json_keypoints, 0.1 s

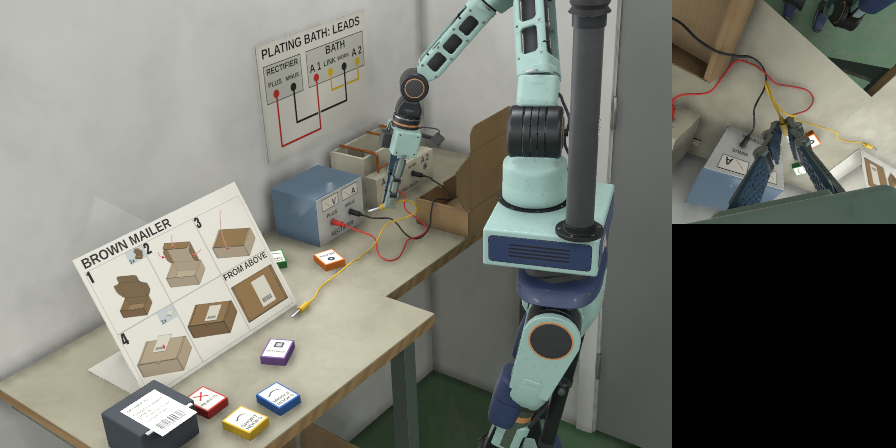R 393 -120 130, 22 12 -97, -51 86 -1, 12. Base. Camera -263 1684 993, 37 -82 -43, -93 -37 -8
{"arm": {"points": [366.4, -134.6, 246.0, 400.9, -133.5, 130.0, 384.3, -105.8, 129.8]}, "base": [0.0, 0.0, 0.000]}

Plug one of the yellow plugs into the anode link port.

{"arm": {"points": [371.7, -181.1, 245.8, 404.5, -180.1, 130.0, 397.0, -161.6, 129.7]}, "base": [0.1, -0.1, 0.000]}
